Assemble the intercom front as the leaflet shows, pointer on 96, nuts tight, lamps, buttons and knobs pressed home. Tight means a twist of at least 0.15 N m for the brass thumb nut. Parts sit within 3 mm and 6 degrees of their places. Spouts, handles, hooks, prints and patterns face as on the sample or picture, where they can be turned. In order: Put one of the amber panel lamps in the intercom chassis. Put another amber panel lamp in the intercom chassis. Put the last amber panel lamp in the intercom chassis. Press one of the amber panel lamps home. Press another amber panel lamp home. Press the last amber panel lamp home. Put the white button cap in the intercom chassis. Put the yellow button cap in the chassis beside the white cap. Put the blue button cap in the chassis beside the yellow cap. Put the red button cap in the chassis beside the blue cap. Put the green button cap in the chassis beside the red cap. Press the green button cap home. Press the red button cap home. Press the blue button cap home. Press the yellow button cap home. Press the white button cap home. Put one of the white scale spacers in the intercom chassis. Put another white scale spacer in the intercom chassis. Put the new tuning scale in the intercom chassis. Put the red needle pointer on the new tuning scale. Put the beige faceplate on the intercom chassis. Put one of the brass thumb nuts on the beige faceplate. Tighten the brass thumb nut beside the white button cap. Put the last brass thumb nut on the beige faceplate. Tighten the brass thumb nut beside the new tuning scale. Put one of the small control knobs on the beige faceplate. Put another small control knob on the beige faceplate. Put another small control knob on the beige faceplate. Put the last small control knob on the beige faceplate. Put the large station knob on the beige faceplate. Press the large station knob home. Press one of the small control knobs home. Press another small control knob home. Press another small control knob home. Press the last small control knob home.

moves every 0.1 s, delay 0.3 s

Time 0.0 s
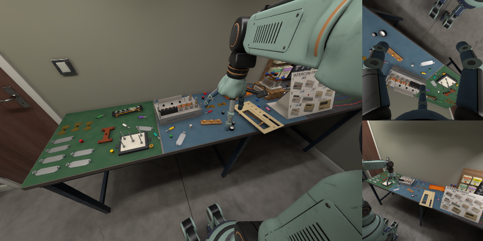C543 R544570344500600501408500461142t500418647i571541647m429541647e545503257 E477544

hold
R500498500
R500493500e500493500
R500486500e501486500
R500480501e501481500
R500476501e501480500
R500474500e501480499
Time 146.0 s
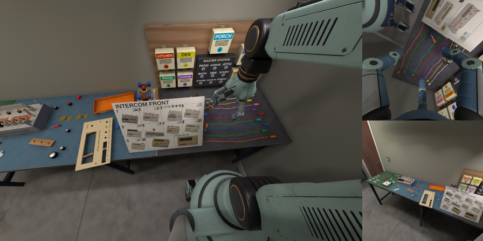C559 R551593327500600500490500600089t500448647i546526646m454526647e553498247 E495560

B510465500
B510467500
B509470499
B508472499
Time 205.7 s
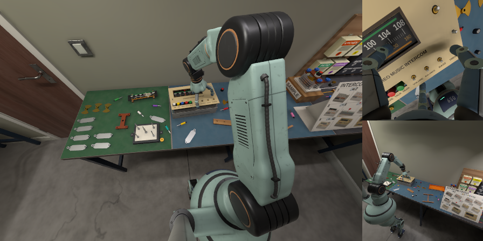C559 R534641381528596501562482423125t500427646i560534647m439535647e536529315 E495560

R491474490500483501500t500505500i495498500m505497500
R486475485499474502500t500511500i490495500m510494500
R482479481499466503500t500511500i490494500m510494500
R481484479498462503500t500508500i490494500m510494500
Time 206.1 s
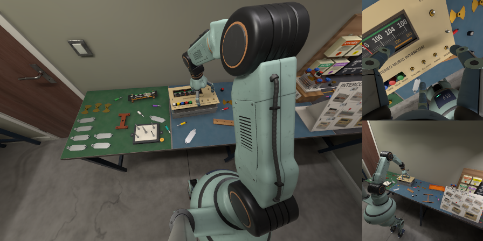C559 R532633380528596503567483428123t500430647i560534647m440535647e536523310 E495560

R480489479498461502500t500505500i490494500m510494500
R480494479498460502500t500504500i490494500m510494500
R479497478497460502500t500506500i490494500m510494500
R480499478496459502500t500508500i490494500m510494500
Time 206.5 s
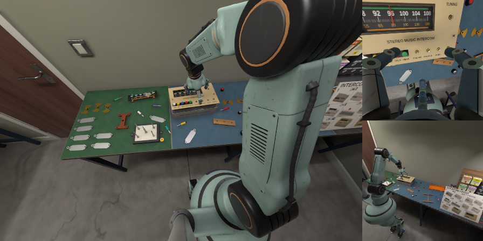C559 R525623373520597514593485468099t500442647i549529647m450528647e538514297 E495560

R480501479496460502500t500508500i490494500m511494500
R479504479496459501500t500511500i489494500m511494500
R480508479496459501500t500512500i489494500m511494500
R479512479496459500500t500512500i495497500m505497500
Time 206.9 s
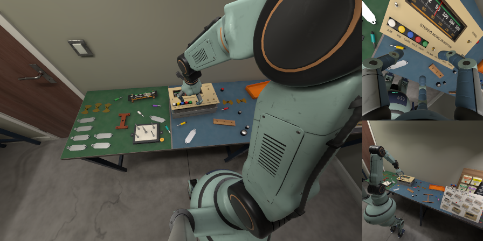C559 R515622363508598519595487529075t500449647i537521647m463521647e539508288 E495560

R479515479497460500500t500513500i495497500m505497500
R479517479497460499500t500504499i498499499m502499499
R479518479497459499500t500504498i491495497m509495497
R479519479497459499500t500505500i498499500m502499500
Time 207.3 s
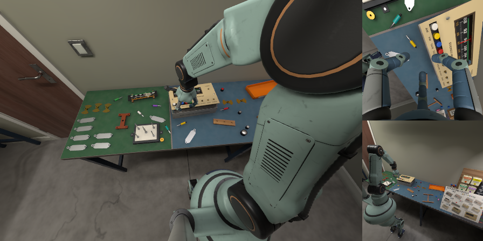C559 R506625354497599515560490579048t500463647i526515647m474515647e538507285 E495560

R479519480497460498500t500506499i495497498m505497498
R479518479498459498500t500511497i489493495m511494495
R479518479499459498500t500501500i499500500m501500500
R479518479499459497500t500498502i506503503m494503503
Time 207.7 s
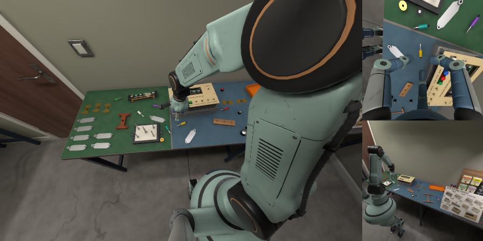C559 R496633344492599508503492600034t500471646i520512645m480511645e534509288 E495560

R478518479499460497500
R478519479500460498500
R479519479500460498500
R481519480500463498500
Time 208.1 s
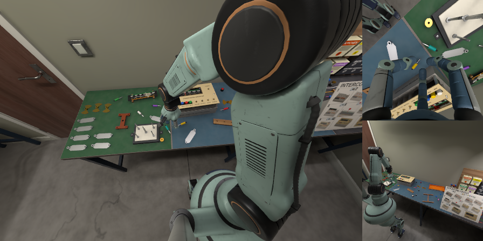C559 R487641335494600501444496583027t500476646i518510645m482510645e526513291 E495560

R483519482501467498500
R487519487501474499500
R491517491501483499500
R495512495500492500500
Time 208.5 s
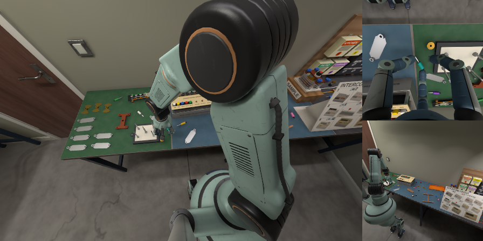C559 R478650325498600499407499537035t500474647i522512647m478513647e517517292 E495560

R498508499500497500500
hold
R501501500
hold
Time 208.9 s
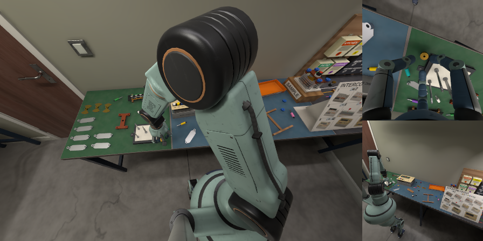C559 R473657321500600500400500509035t500474647i522513647m478513647e510521292 E495560

R500500500
hold
hold
hold
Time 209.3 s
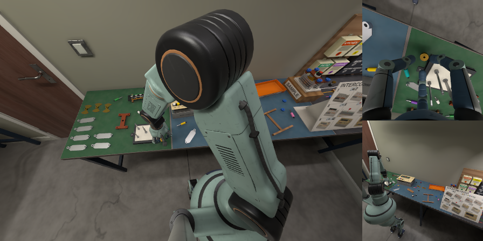C559 R473658321500600500400500509035t500474647i522513647m478513647e510522293 E495560

R500504500
R499508500
R499514500
R499517500
R499517500
R499515501
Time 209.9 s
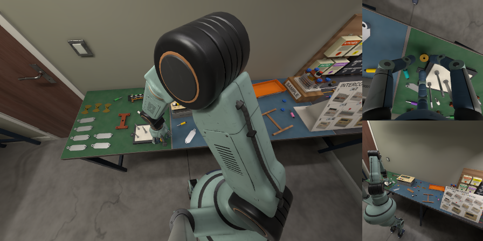C559 R473660321500600500400500509035t500474647i522513647m478513647e509523294 E495560

R500511500
R500506500
hold
hold
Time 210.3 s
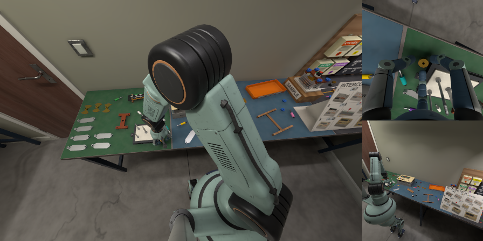C559 R473667321501600500400501509035t500474647i522513647m478513647e505528297 E495560

hold
Rt500513500i489494500m511494500
R500501500
Rt500507499i494497499m506497499
Rt500501497i495498496m505498496
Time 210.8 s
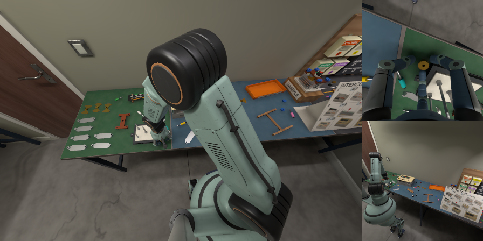C559 R473668321500600500400500509035t500474647i522513647m478513647e505529297 E495560

Rt500506495i489494492m511494492
R500500500t500511493i483491489m517491489
Rt500511495i484492491m516492491
Ri485493492
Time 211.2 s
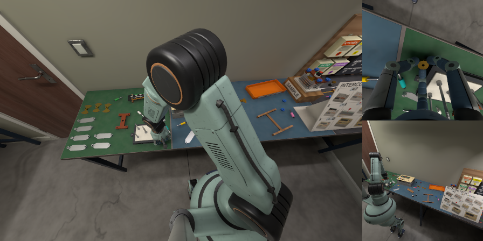C559 R473669321500600500400500509020t500483646i517509647m483509647e504529297 E495560

hold
hold
hold
hold
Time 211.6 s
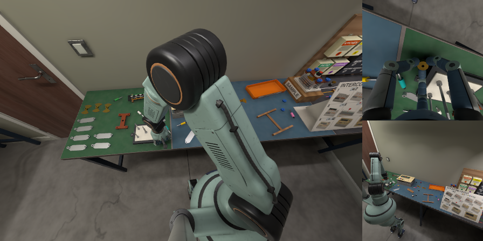C559 R473669321500600500400500509018t500484645i515508645m484508645e504529297 E495560

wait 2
R500499500
R500496500
R501489502500498500500
R502480506500495500500
R504472514500488501500
R506464525500479501500
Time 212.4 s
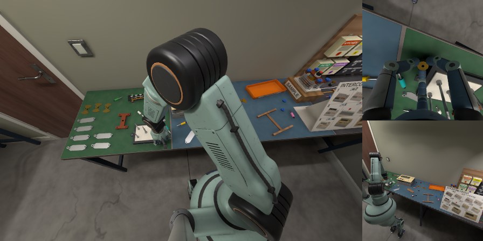C559 R473668321500600500400500509018t500484645i515508645m484508645e505528297 E495560

R509459535499471500500
R511456543499464500500
R512455547500460500500
R512456548500459500500
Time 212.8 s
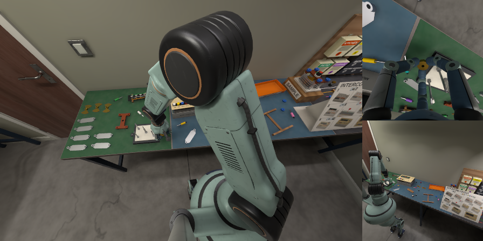C559 R475656328499600500401499490018t500484645i515508645m484508645e512522295 E495560

R512463548500459500500
R512472549501458500500
R512484549501458500500
R512495547500459500500
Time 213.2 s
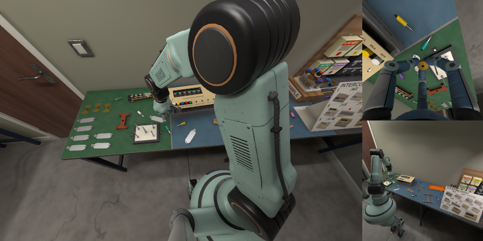C559 R480636347499600500422499437018t500484645i515508645m484508645e522518296 E495560

R511504542500464500500
R509509534500471500500
R506509523501479500500
R503508512501488501500
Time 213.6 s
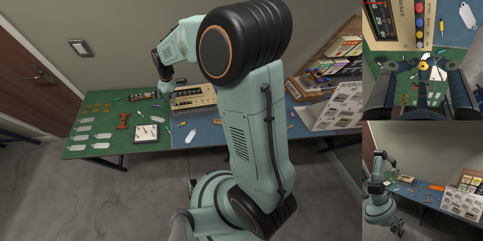C559 R485628369500600499474499403018t500484645i515508645m484508645e524523304 E495560

R501505505501495501500i485494493m517493491
hold
hold
hold
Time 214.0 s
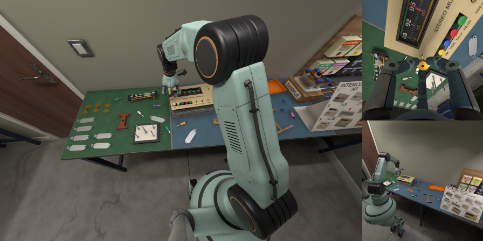C559 R488631379500600499507500400018t500484645i515508645m484508645e524529311 E495560

hold
R500500500
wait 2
R500504499
R500507499
R500511499
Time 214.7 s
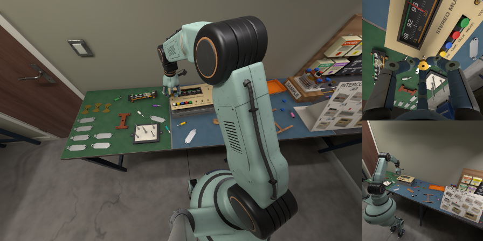C559 R488632380499600500508500400018t500485645i515508646m485509645e524529312 E495560

R501513499
R501512500
R500509500m516491491
R500506499
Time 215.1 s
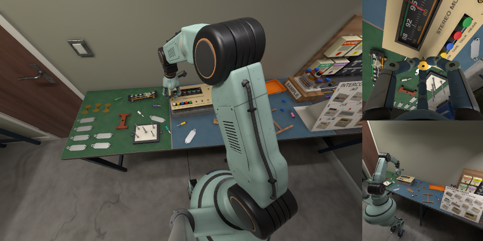C559 R488635380499600500508500400018t500485645i515508646m485509645e524530312 E495560

R500504499
hold
hold
R500503500
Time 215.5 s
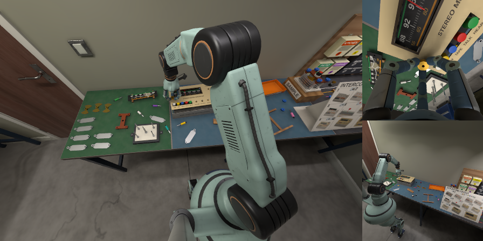C559 R489638380499600500508500400018t500485645i515508646m485508645e523532314 E495560

R500501500
hold
hold
hold
hold
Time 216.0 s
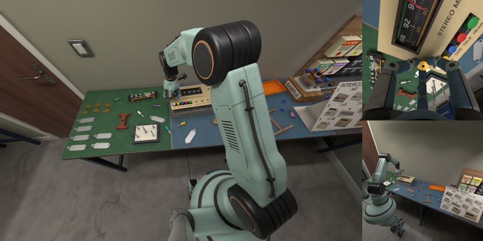C559 R489638380499600500508500400018t500484645i515508646m485508645e523532313 E495560

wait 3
R500500500
R500497500i484494492m516492492
R500493500
R500490500
R500489500
R500489500
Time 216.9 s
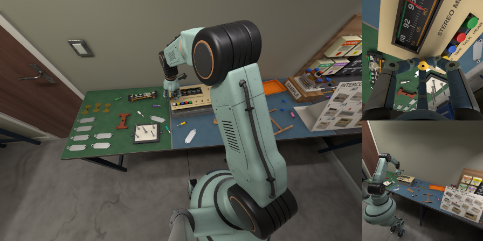C559 R489638380499600500508500400018t500485645i515508646m484508646e523531313 E495560

R500491500
R500495500
R500498500
hold
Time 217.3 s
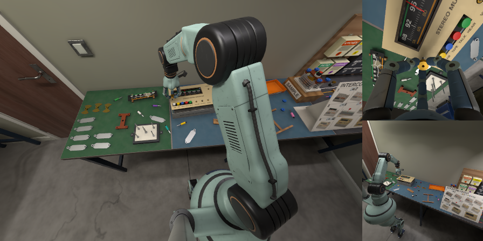C559 R489633380499600500508500400018t500485645i515509646m484509646e524530312 E495560

hold
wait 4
R500503500
R499507500
R499511499
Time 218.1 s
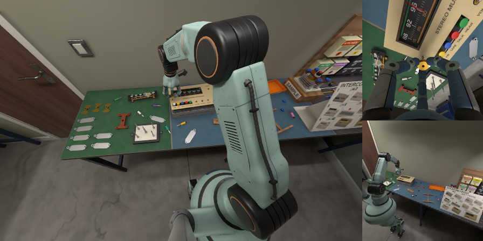C559 R489632380499600500508500400018t500485645i515509646m484509646e524529311 E495560

R499514499
R500513500t500509496i485493492m517492491
R500509500
R500506500
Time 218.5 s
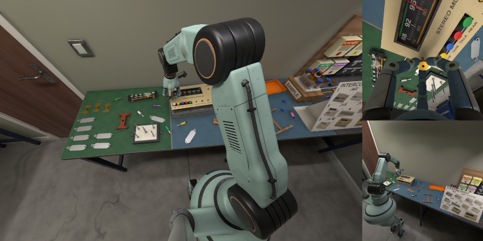C559 R488636379499600500508500400018t500485645i515509646m484509646e524530312 E495560

R500504500
hold
hold
hold
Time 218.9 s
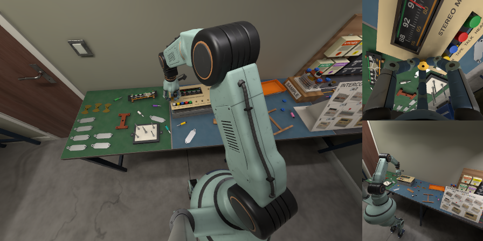C559 R488640379499600500508500400018t500485645i515509645m484509646e523532314 E495560

hold
R501501500500524499500
R501501499500548499500t499508496i486493493m516493491
R501500499500556499500
R502500499500557499500i487494493m516493492
R502500499500558499500t499507496m515493492
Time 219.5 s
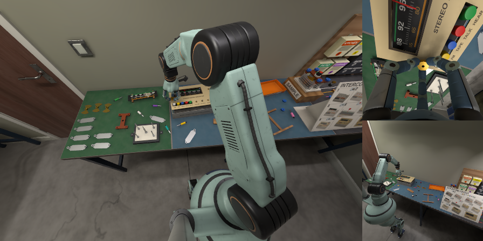C559 R488640380500600500493500400018t500485645i515509645m484509646e523532314 E495560

R501500499500558500500i487495494
R501500499500558500500t499507497
R501500499500557499500
R501500498500558499500
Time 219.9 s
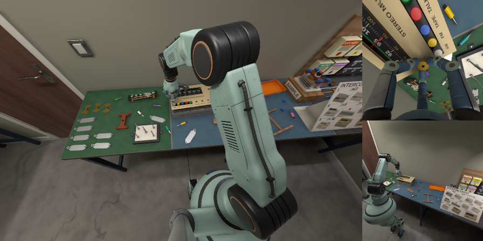C559 R489640379500600500413500450018t500485645i515508645m484509646e523532313 E495560

R500500498500558499500
R500500499500558499500
R500500499500558500500
R500500499500558500500
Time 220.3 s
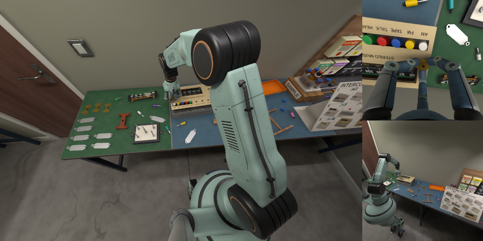C559 R489640379500600500406500534018t500485645i515509646m484509646e523532313 E495560

R500500499500557499500
R500500499500558499500
R500500500500557499500
R500500500500558499500
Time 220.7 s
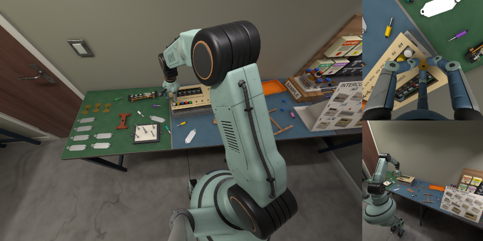C559 R488640378500600500466500594018t500485645i515509646m484510646e523532313 E495560

R500500500501558499500
R500500500501557500500
R500500500500558500500
R500500501500558499500
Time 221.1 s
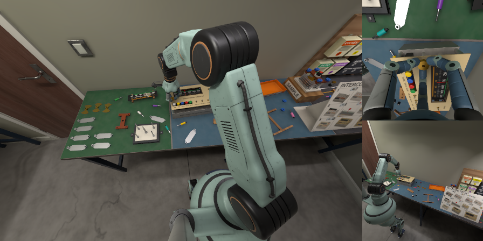C559 R488640378500600500541500591018t500485645i516509646m485509645e523532313 E495560

R500500501500557499500
R501500501500558499500
R501500501500557499500t500505498i489496495m511494495
R501500500501558499500t500502499i496499498m504498498
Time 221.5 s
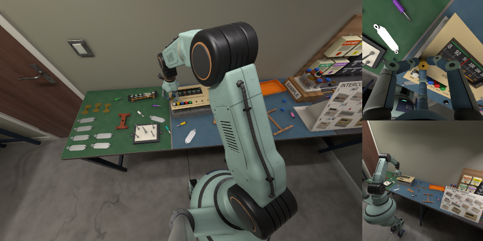C559 R488640379500600500599500517018t500485645i516508646m485509645e522532313 E495560

R501500500501553500500t500499500i501501500m499501500
R501500500500534500500t500497500i503502500m498502500
Ri503502500m498502500
hold
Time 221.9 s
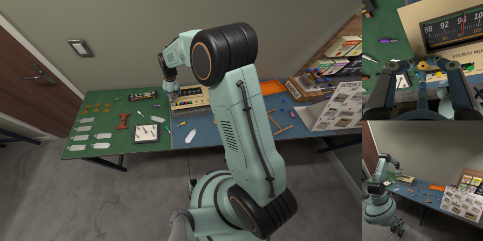C559 R488640379500600500577500436019t500483646i516508646m484509646e523533314 E495560

Rt500498500
R499500500500496500500t500497500i501501500m499500500
R500500500500477500500t500497501i501501501m499501501
R500500500500456500500i501501501m498501501
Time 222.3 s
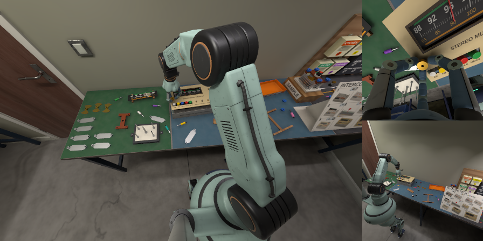C559 R488640379500600500562500422025t500481646i519510646m482511646e523532314 E495560

R500500500500446501500t500498501
R500500500500444501500i500501500
R500500499500444501500
R500500499500445500500
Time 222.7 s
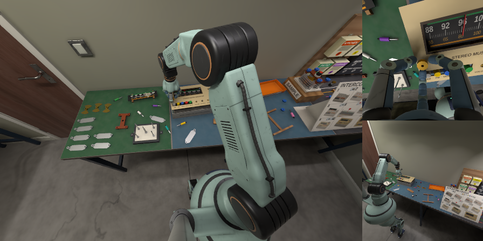C559 R488640379500600500590499457030t500477646i521511647m480512647e523533314 E495560

R501500500500445500500
R501500500499444501500
R500500500499445501500
R500500500500445500500
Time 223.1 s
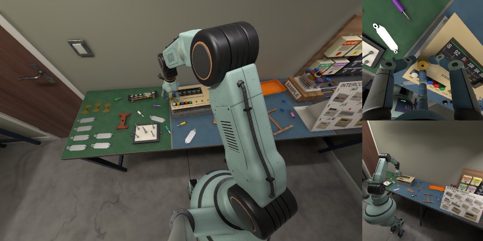C559 R488640379500600500592499539031t500476647i520512647m480512647e523532313 E495560

R500500499500445500500
R500500499499445500500
R500500500499444501500
R500500501500444501500
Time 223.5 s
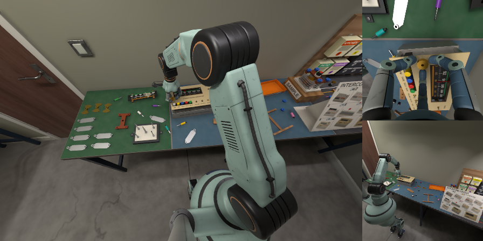C559 R488640379500600500533499594031t500476647i520512647m480512647e523532313 E495560

R500500500500444500500
R500500500500445500500
R500500500499445500500
R500499500499445500500
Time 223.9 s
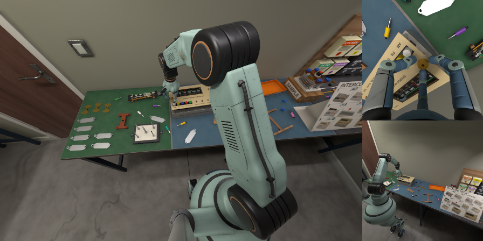C559 R488640379500600500451500587031t500476647i520512647m480512647e523532313 E495560

R500500500500444501500
R500500500500444501500
R500500500500445500500
R499500500500445500500
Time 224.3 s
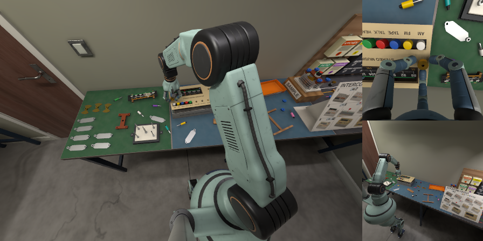C559 R488639379500600500402500521031t500476647i520512647m480512647e523532313 E495560

R500500500499445500500
R500500500499445500500
R500500500500444501500
R500500500500445501500t500505500i496497500m504497500
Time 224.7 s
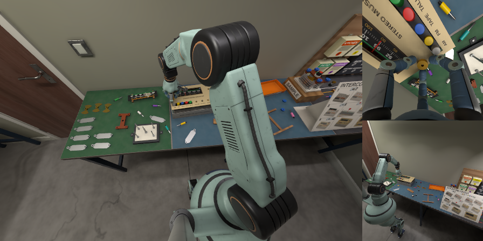C559 R488639379500600500419500441031t500476647i520512647m480512647e523532313 E495560

R500499500500445500500
R500500500500448500500t500505500i495497500m505497500
R500500500500468500500t500502499i497499499m503498499
R500500500500489500500t500506497i493496496m507496496
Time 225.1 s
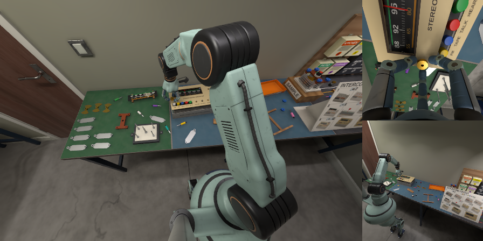C559 R488639379500600500490500401027t500479647i519511647m481511647e523532313 E495560

Rt500510495i489493493m513494493
Rt500512495i487492493m515493492
R500499500500504500500t500507497i492495496m509496495
R501499499500523500500
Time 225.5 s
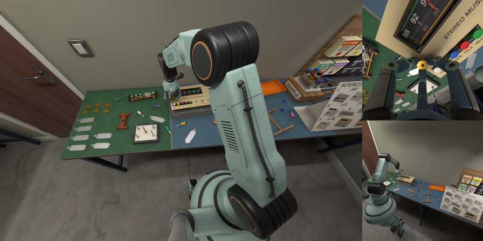C559 R488639379501600500529500404020t500482646i515509646m484508646e523532313 E495560

R501500499500544500500
R500500500500554500500t500508497i491496496m509495496
R500499500500555500500t500509496i489495495m511494495
R500499499500555499500t500510496i488495494m512492494
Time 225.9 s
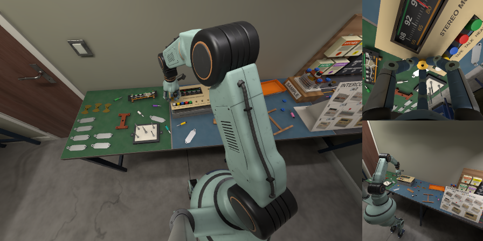C559 R488640379500600500505500400019t500482646i515508646m485509646e523532313 E495560

R500500499500555499500t500511495i487494493m513492493
R500500500500556500500
R500499500501556500500
R500499500500555499500
